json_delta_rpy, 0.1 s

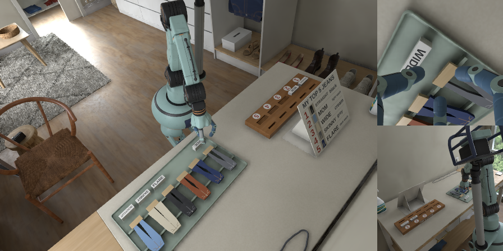R 322 -166 85, 11 -5 -99, 98 16 10, 43, tips 0 -30 146, 26 15 146, -25 15 147. Base. Camera 912 -621 1001, -57 37 -74, 67 73 -15

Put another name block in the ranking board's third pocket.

{"arm": {"position": {"x": -6.8, "y": -4.8, "z": -5.0}, "rotation": {"roll": 0.7, "pitch": 1.4, "yaw": -1.0}}}
